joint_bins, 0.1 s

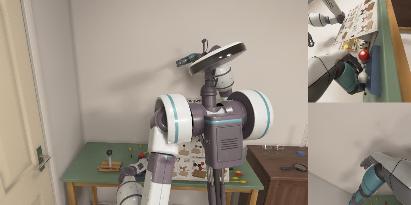R joints 80 25 -14 127 55 -100 105, 619 -55 710, 24 89 -38, 94 -31 -13, 119, tips 21 -14 152, 30 130 154, 6 130 155. L joints -17 15 12 124 -92 38 58, 463 246 52, 86 -2 -52, -22 89 -40, 39, tips 22 -28 153, 34 -87 155, 9 -88 155. Torso joints 522. Base. Camera -762 471 926, 92 -24 -32, -25 -97 1

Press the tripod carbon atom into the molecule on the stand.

128 128 128 128 128 128 128 255 128 128 128 128 128 128 128 128 128 128 128 128 128 128 128 128 65 128 127 128 128 129 128 128 129 128 128 128 128 128
